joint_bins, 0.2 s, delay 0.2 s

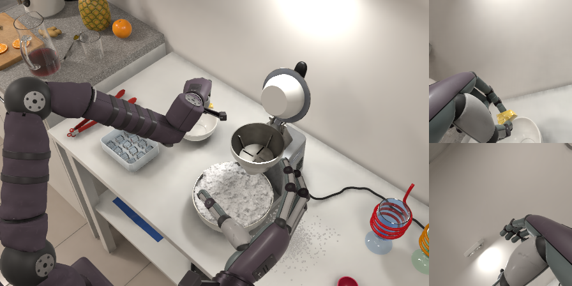R joints -9 -57 10 132 26 12 41, 336 -180 606, 59 81 1, 77 -57 29, 114, tips 15 -24 137, 21 109 141, 4 109 141, -13 110 136, -28 111 118. L joints 19 28 26 113 -121 56 119, 715 277 203, 35 23 -91, -76 -49 -42, 4, tips 15 -28 139, 15 -57 140, 7 -37 66, -9 -36 58, -23 -36 52. Torso joints 522. Camera 6 -438 1175, 47 46 -75, 68 -73 -1

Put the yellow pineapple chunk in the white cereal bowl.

128 128 128 128 128 128 128 255 128 128 128 128 128 128 128 128 128 128 128 128 128 128 128 136 138 123 122 112 123 137 0 128 128 128 128 128 128 128 128 128 128 128 128 128 128 128 128
